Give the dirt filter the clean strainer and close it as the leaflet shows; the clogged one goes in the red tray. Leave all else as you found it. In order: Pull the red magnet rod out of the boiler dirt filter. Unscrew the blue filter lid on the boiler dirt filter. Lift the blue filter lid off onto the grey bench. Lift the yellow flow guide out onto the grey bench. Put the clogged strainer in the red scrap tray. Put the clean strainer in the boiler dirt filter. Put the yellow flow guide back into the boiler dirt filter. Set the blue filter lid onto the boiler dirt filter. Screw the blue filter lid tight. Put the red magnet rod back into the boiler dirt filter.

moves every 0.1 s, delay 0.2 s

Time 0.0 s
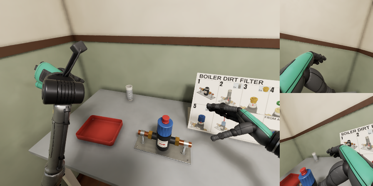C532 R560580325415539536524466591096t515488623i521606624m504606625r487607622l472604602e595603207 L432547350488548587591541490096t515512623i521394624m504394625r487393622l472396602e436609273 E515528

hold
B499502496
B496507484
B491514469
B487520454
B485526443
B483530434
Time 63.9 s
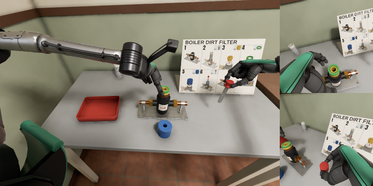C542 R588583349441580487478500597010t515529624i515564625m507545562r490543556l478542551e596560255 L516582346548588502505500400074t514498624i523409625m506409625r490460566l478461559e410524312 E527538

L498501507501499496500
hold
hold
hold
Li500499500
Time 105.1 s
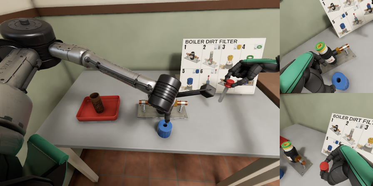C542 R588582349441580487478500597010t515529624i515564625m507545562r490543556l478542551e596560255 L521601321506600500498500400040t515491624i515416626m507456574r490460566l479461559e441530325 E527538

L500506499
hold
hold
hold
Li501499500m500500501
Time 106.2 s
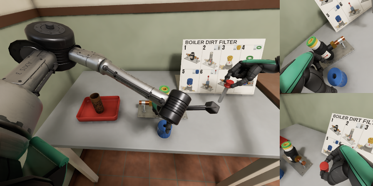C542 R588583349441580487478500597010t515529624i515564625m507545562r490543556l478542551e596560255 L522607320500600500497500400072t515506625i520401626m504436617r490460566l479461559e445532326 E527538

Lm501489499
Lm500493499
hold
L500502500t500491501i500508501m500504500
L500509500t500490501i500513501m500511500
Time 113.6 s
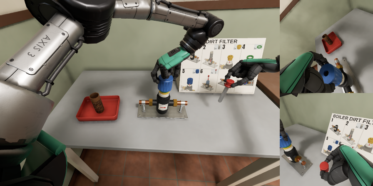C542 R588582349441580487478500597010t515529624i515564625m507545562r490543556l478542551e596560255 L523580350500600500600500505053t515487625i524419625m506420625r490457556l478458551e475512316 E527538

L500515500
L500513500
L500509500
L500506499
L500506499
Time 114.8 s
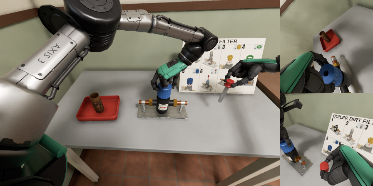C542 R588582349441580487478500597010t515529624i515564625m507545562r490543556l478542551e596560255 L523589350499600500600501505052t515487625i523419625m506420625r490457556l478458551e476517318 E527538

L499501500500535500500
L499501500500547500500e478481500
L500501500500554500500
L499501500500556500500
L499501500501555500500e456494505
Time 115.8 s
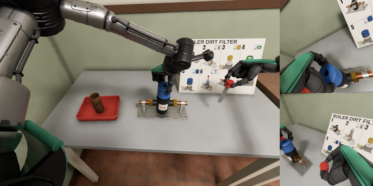C542 R588582349441580487478500597010t515529624i515564625m507545562r490543556l478542551e596560255 L523590350499600500504500400052t515487624i523419625m506420625r490457556l478458551e442510320 E527538

L499501500501552499500
L499500500500547499500
L499501500500543499500
L500500500500540499500
L499500501500539499500
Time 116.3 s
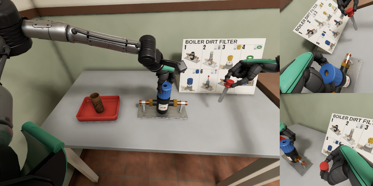C542 R588582349441580487478500597010t515529624i515564625m507545562r490543556l478542551e596560255 L523590350499600501422499437052t515487624i523419625m506419625r490457556l478458551e423520318 E527538

L499500501500539499500
L499500501500541500500
L499500500500543500500
L499500500500547500500
L499500500499552500500e538512513
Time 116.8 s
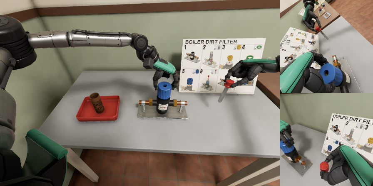C542 R588582349441580487478500597010t515529624i515564625m507545562r490543556l478542551e596560255 L523590350499600501400499506052t515486624i524419625m506419626r490457556l478458551e424530321 E527538

L500500500499555500500
L500500499500556500500
L500500499500556500500e557505504
L499500499500555501500
L500500498501547501500
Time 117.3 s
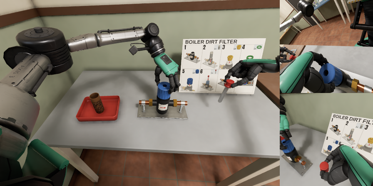C542 R588582349441580487478500597010t515529624i515564625m507545562r490543556l478542551e596560255 L523590350501600500448500586052t515486624i523418625m506419626r490457556l478458551e449535326 E527538

L500500498501537501500
L499500498500523501500
hold
hold
Lt500479497i500510499m500509498
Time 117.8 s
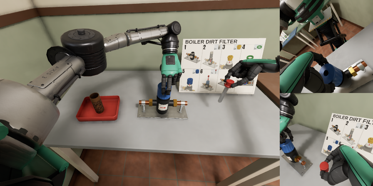C542 R588582349441580486478500597010t515529624i515564625m507545562r490543556l478542551e596560255 L523590350501600499512501599053t515487624i523420625m506420625r490457556l478458551e465536324 E527538

L499500499t500490499i500504499m500504499
Lt500501500i500499500m500499500
L499500499501499500500
L499500500t500501500i500498500m500498500
L499500500500497500500t500501500i500497500m500497500
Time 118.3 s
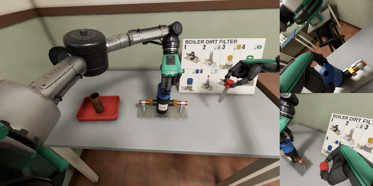C542 R588582349441580486478500597010t515529624i515564625m507545562r490543556l478542551e596560255 L523590350501600499512501599055t514490624i524419625m506419625r490457556l478458551e465536325 E527538

L500500500500488501500t501503500i500496500m500496500e491497501
L500500500500477500500t501507500i500493500m500492500r500502503l500501501
L499499501500463500500t501506500m500494500r500503504l501502505
L498499501500451500500t500503500r500502506l500501504e449498503
L498499500499445499500i500499500l500501503
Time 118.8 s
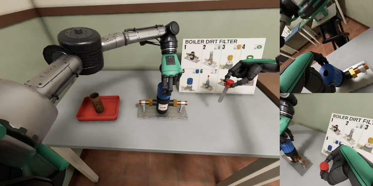C542 R588582349441580486478500597010t515529624i515564625m507545562r490543556l478542551e596560255 L523590350500600500488500599067t515495624i524413625m506413626r490458558l478459552e456536326 E527538

L499499500499444499500l500500502e442494494
L500498500500444499500r500500502
L500499500500445499500r500500502l500500502e453486487
L500499499500449498500r500500502
Re500500500 L500499499500453498500r500500502l500500502e474479487
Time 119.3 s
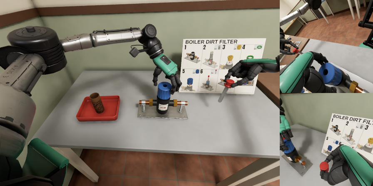C542 R588582349441580487478500597010t515529624i515564625m507545562r490543556l478542551e596560255 L523590350499600501410498544071t515496624i524411625m506411625r490460563l478460557e429532323 E527538

L501499499500457499500r500500502
L501498499500461499500
L500499499500463500500
L500500499500462500500l501501501e501494499
L500500500500459500500e505511505
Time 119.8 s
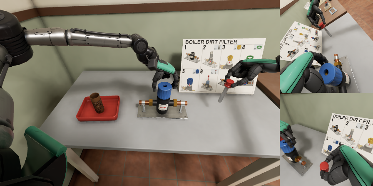C542 R588582349441580486478500597010t515529624i515564625m507545562r490543556l478542551e596560255 L523590350500600500406500465071t515496624i524411625m506411625r490460566l478460559e422521318 E527538

L500500500501455500500e513515509
L500500501501451501500
L500500500500447501500
L501499500500445501500e549492510
L501500499500444501500
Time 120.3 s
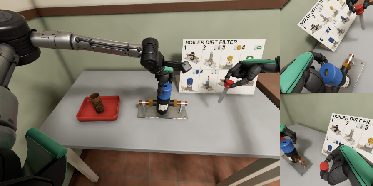C542 R588582349441580486478500597010t515529624i515564625m507545562r490543556l478542551e596560255 L523591350500600500460500408071t515496624i524411625m506411625r490460566l479461560e431524322 E527538

L500500499500444501500e555494504
L500500499500444501500e553497501
L500499499499444501500
Re500500500 L500500498498444501500e546499495
L499500498499445501500e546491490
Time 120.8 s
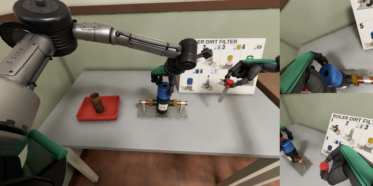C542 R588582349441580486478500597010t515529624i515564625m507545562r490543556l478542551e596560255 L523590351500600501557500418071t515496624i524411625m506411625r490460566l479461560e456522324 E527538

Re500498500 L500498499500447501500e540492489
L501498499499456500500e530498491
L501500499499467500500
L500499500499482500500
hold
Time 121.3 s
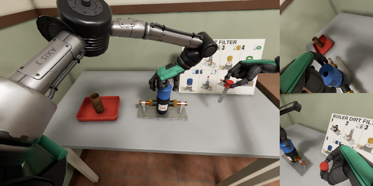C542 R588583349441580487478500597010t515529624i515564625m507545562r490543556l478542551e596560255 L523591351500600500600500495071t515496624i524411625m506411625r490460566l479461560e474521320 E527538

hold
hold
Lt500497500i500503500m500503500
Lt500495500i500505500m500505500
Lt500495500i500505500m500505500
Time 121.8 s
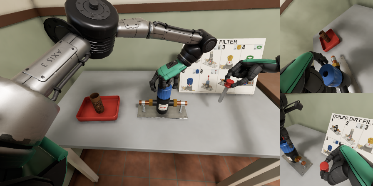C542 R588582349441580487478500597010t515529624i515564625m507545562r490543556l478542551e596560255 L523590351500600499600500505070t515496624i524411625m506411625r490460566l479461560e474522320 E527538

Lt500495500i500505500m500505500
Lt500495500i500505500m500505500
Lt500495500i500505500m500505500
Lt500501500i500505500m500505500
Lt500501500i500501500m500501500
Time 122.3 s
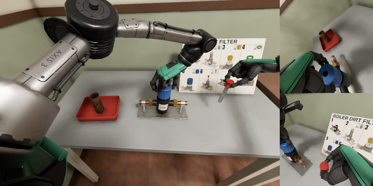C542 R588582349441580487478500597010t515529624i515564625m507545562r490543556l478542551e596560255 L523590351500600499600500505057t515490624i524419625m506418625r490460566l479461560e474522320 E527538

Lt500492500i500503500m500504499r500500499l500500499
Lt501482498i499506499m500507498r500500497l500500497
L500499499500502500500t501475497i499510499m500510498l501500497
L500499499500511500500t501477497m500510498r500500497
L500499499501524500500t501477496i499512498m500512497r500500497l501499497
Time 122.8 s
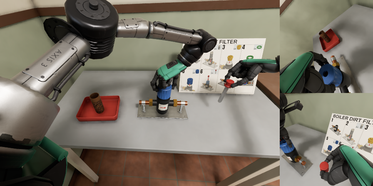C542 R588582349441580486478500597010t515529624i515564625m507545562r490543556l478542551e596560255 L523590350500600499600500504053t516488624i524420625m506420625r490460564l479461557e474521320 E527538

L499499499501538500500e484483500
L499500500500549500500r500500497
L499499500500554500500i499511499r500500497l500500498
L500499499501555500500e464483500
L500499499501555500500t499477497m500511498r500499497l500500498
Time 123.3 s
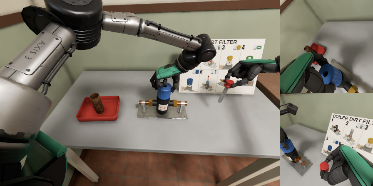C542 R588583349441580487478500597010t515529624i515564625m507545562r490543556l478542551e596560255 L523591351499600499578500437052t516489624i524421625m506421625r491460560l479460554e464515321 E527538

L499499500501555500500e454491499
L499499500500555500500
L499499499500555500500r499499499l500499499
L499499499500555499500e446518498
L498499500500554499500
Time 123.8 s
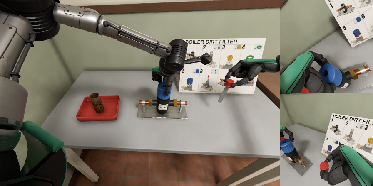C542 R588582349441580487478500597010t515529624i515564625m507545562r490543556l478542551e596560255 L523591350498600500488500401052t516488624i524420626m506420626r490459557l479460552e440511320 E527538

L498499500501549499500i499512498m500512497r500499499l500499499
L498499500501544499500
L498499500500541499500
L499499501500539499500
L499499501500538499500e495524504
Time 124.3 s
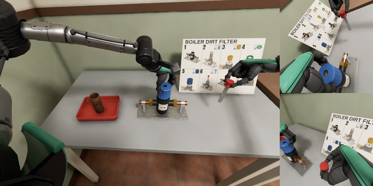C542 R588582349441580487478500597010t515529624i515564625m507545562r490543556l478542551e596560255 L523591350499600501416499446052t516487624i524420625m506419626r490458556l478458551e422520318 E527538

L498499501499538499500
L498499501499541500500
L498499501500544500500
L499499501499548499500
L499499501499552500500e540513513
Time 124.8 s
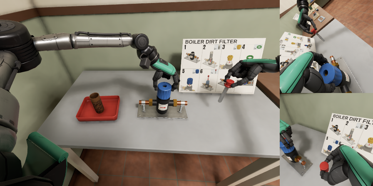C542 R588582349441580487478500597010t515529624i515564625m507545562r490543556l478542551e596560255 L523591350499600502402499518052t516487625i524420625m506419626r490458556l478458551e425531321 E527538

L499499501499555500500
L499499500499555500500
L499499500499555500500e558503504
L499499500500554501500
L500499499500546501500
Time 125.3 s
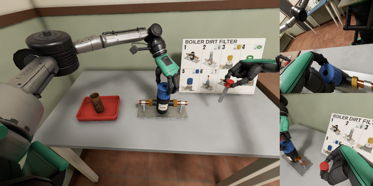C542 R588582349441580487478500597010t515529624i515564625m507545562r490543556l478542551e596560255 L523591350501600501461500592052t515487624i524420625m506419626r490458556l478458551e449536326 E527538

L500499499499534501500
L500498499499519501500
L500498499500507501500
hold
hold
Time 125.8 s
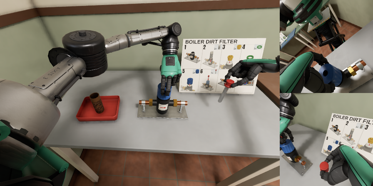C542 R588582349441580486478500597010t515529624i515564625m507545562r490543556l478542551e596560255 L523591350501600500512500599052t515487625i524420625m506419626r490458556l478458551e465537325 E527538

hold
hold
L499498499
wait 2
Lt500482498i499510499m500510498
Lt500493500i500504500m500504500
Lt500501500i500499500m500499500
L500498499500499500500t500501500
Lt500501500i500498500m500498500
L499499500500498500500t500501500i500497500m500498500
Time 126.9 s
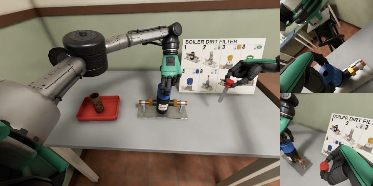C542 R588582349441580487478500597010t515529624i515564625m507545562r490543556l478542551e596560255 L523591350500600500511500599056t515490625i524419625m506418626r490458556l478458551e464537325 E527538

L499500500500489500500t500504500i500495500m500495500r500500501l500500501e491497502
L500500500500477500500t500507500i500493500m500493500r500500503l500501504
L499500500500463500500t500505500r500501504l500501503
L499500500499451500500r500502507l501502505e450499503
L498499501499445499500i499499500l500500503
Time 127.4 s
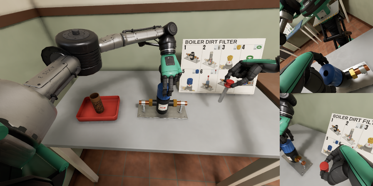C542 R588582349441580487478500597010t515529624i515564625m507545562r490543556l478542551e596560255 L523591350500600501479499598069t515496625i524412625m506411626r490458559l478459554e456537326 E527538

L499499501500444499500r500500504l500500503
L499499500500444499500r500500502l500500502e446491490
L500499499500445499500r500500502
L500499499500449498500
Re501500500 L500499499500454498500l500500501e474480488
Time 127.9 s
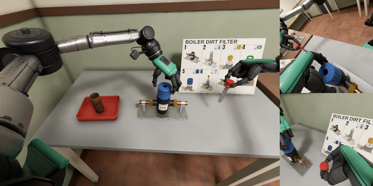C542 R588582349441580487478500597010t515529624i515564625m507545562r490543556l478542551e596560255 L523591350498600501406498535070t515496625i523411625m506410626r490460565l478460558e429533323 E527538

L500499500500457499500
L500499500500460499500
L500500499500462500500l501501501
L500500498500460501500e501497500
L500500499500458500500
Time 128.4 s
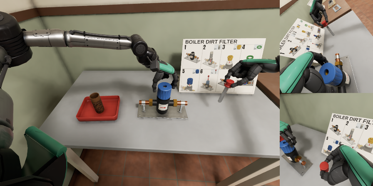C542 R588582349441580486478500597010t515529624i515564625m507545562r490543556l478542551e596560255 L523591350499600500409499459071t515496625i523411625m506410626r490460566l478460559e421523318 E527538

L500501501500455500500
L501499501500450501500
L501500500500446501500
L501500500501445501500
L500500499500444501500e552494507
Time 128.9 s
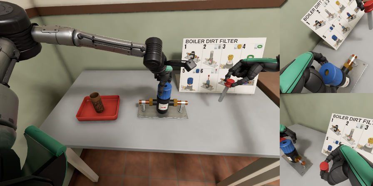C542 R588582349441580487478500597010t515529624i515564625m507545562r490543556l478542551e597560254 L523590350500600499472499404071t515496625i523411625m506410626r490460566l479461560e432521321 E527538

L500500499500444501500
L500499499500444502500
L500500498499444502500e548509500
Re499500500 L500500498499445501500e546500495
L500500498499445501500e544493490
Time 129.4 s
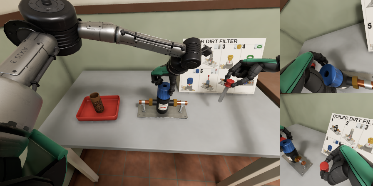C542 R588582349441580487478500597010t515529624i515564625m507545562r490543556l478542551e597560254 L523590351500600500567500426071t515496625i523411625m506410626r490460566l479461560e457522324 E527538

L500499499499447500500e538494489
L501499499499457500500e528500492
L500500499499469500500
L500498500500484500500
hold
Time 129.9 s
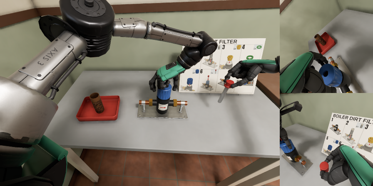C542 R588582349441580487478500597010t515529624i515564625m507545562r490543556l478542551e596560255 L523591351500600500600500501071t515496625i523411625m506410626r490460566l479461560e473521320 E527538

hold
hold
hold
hold
L499500500
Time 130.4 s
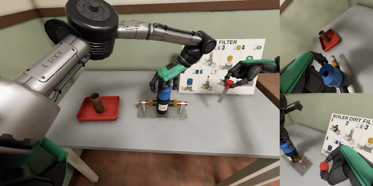C542 R588583349441580487478500597010t515529624i515564625m507545562r490543556l478542551e596560255 L523591351500600500600500505071t515496625i523411625m506410626r490460566l479461560e474522320 E527538

L499501501
hold
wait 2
Lt500499500i500503500m500503500
Lt500497500i500505500m500505500
hold
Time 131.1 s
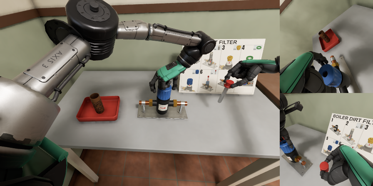C542 R588583349441580487478500597010t515529624i515564625m507545562r490543556l478542551e596560255 L523592351500600500600500505070t515496625i523411625m506411626r490460566l479461560e474522320 E527538

Lt500497500i500505500m500505500
Lt500497500i500505500m500505500
Lt500497500i500505500m500506500
Lt500497500i500505500m500506500
Lt500497500i500505500m500506500
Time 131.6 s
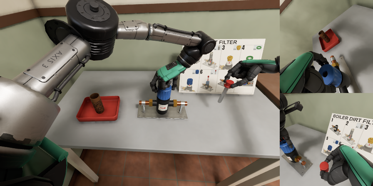C542 R588583349441580487478500597010t515529624i515564625m507545562r490543556l478542551e596560255 L523592351500600500600500505058t515492625i523419625m506419626r490460566l479461560e474522320 E527538

Lt500500499i500501500m500502499
Lt501491499i500504499m500505498r500500499l500500499
Lt501482498i499507499m500508497r500500497l500500497
Lt501478498i499510499m500511497l501500497
L500499499500502500500r500500497
L500499499500512500500t501477497i499512498m500514497r500500497l501499497
L500499499500525500500e492487499
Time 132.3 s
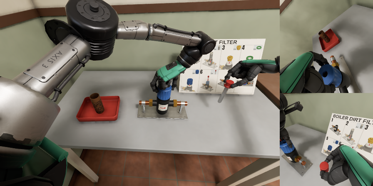C542 R588583349441580487478500597010t515529624i515564625m507545562r490543556l478542551e596560255 L523592351500600500600500505053t515489624i524422625m506421625r490460563l479461557e474522320 E527538

L500499499500540500500r500500497
L500499499500550500500r500500497l500500498
L500499499500554500500e470482501
L500499499501555500500
L500499499501556500500m500513497r499499498l500499498e458487500
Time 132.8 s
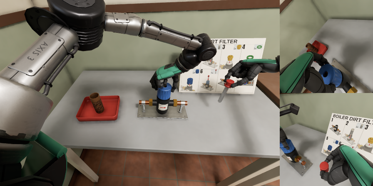C542 R588582349441580486478500597010t515529624i515564625m507545562r490543556l478542551e596560255 L523591351500600499583500444053t516490624i524422625m506422625r491460559l479460553e464514320 E527538

L499499499501556500500
L499499499500556500500
L499499499500556500500e445514500
L498499499501555500500t498477497r500498499l500499499
L497499499501554499500e453513493
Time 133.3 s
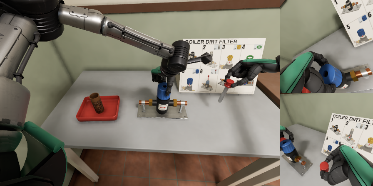C542 R588582349441580486478500597010t515529624i515564625m507545562r490543556l478542551e596560255 L523591351499600499496499400052t517489624i524422625m506422626r490459557l479459551e439513320 E527538

L497499499501549499500
L497499499500544499500
L497499500500541499500
L497499501500539499500t497479497i499514498e487522501
L497499501500538499500
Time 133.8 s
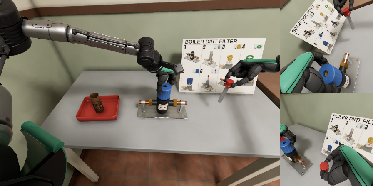C542 R588582349441580487478500597010t515529624i515564625m507545562r490543556l478542551e596560254 L523591350499600500419499441052t516488624i524421625m506421626r490457556l478458550e423519318 E527538

L496499502500539499500
L497499502500542499500
L497499502500544499500
L497499502500548500500
L497499502500553500500e539513512
